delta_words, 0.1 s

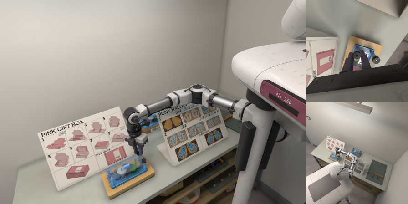R -133 632 661, 0 100 0, 87 0 -49, 21. Base. Camera 730, -4 46 89, 100 9 0

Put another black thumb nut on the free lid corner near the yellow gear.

R right 1 down 2 cw 18 close 21
